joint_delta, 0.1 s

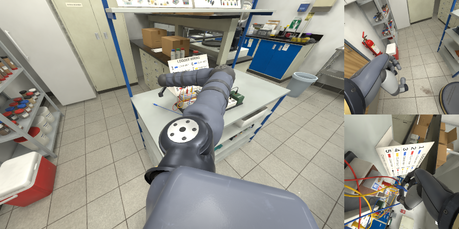R joints 74 109 -93 91 27 -87 36, 156 -824 177, -79 -40 -46, 45 -89 0, 0, tips 17 36 106, 19 56 108, 6 45 63, -10 43 56, -22 42 51. L joints 98 76 -87 102 115 -63 0, 499 298 244, -17 -30 -94, -86 51 -1, 14, tips 17 -27 107, 17 -68 108, 6 -43 74, -10 -41 66, -21 -39 60. Torso joints 711. Base. Head -76 42. Camera 70 -81 570, 18 -72 -67, -97 -24 0

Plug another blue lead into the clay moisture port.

R477474481493467476520501t502517491i504483488m500500500r500500500l500500500 L500499500499500500500501t500500500m500500500l501500500 B500500500 E501500
